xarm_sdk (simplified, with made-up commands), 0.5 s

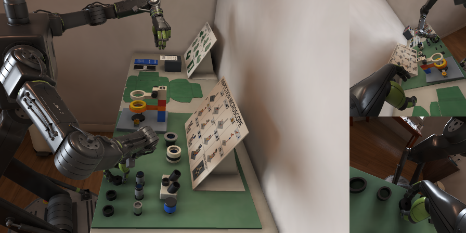R 273 -274 24, -1 -1 -100, -87 50 0, 32, tips 15 22 125, 24 70 126, 6 69 126, -10 40 66, -21 39 59. L 569 290 313, 1 -18 -98, -9 98 -18, 51, tips 15 -14 124, 24 -80 125, 6 -80 125, -10 -41 66, -21 -39 59. Base. Camera 209 -1028 778, 28 79 -54, 95 -30 6
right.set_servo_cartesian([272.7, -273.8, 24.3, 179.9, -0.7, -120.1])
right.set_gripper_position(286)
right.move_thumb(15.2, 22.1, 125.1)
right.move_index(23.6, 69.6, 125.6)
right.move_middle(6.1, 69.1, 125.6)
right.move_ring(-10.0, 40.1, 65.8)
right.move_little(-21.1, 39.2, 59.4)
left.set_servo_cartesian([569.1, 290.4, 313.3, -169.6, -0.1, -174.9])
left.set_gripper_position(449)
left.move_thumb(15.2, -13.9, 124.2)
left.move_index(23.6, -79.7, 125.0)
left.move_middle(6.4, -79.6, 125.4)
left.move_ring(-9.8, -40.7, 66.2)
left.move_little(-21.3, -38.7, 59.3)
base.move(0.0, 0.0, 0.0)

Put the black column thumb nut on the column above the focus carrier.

right.set_servo_cartesian([272.5, -273.7, 23.4, 179.8, -0.7, -120.1])
right.set_gripper_position(131)
right.move_thumb(16.1, 36.5, 121.3)
right.move_index(22.7, 62.8, 123.5)
right.move_middle(6.2, 62.3, 122.9)
right.move_ring(-10.0, 40.0, 61.0)
right.move_little(-21.1, 39.2, 56.4)
left.set_servo_cartesian([569.2, 290.2, 313.2, -169.7, -0.1, -174.9])
left.set_gripper_position(450)
left.move_thumb(15.2, -14.0, 124.3)
left.move_index(23.7, -79.5, 125.0)
left.move_middle(6.4, -79.3, 125.4)
left.move_ring(-9.8, -40.7, 66.4)
left.move_little(-20.6, -38.8, 58.9)
base.move(0.0, 0.1, 0.0)
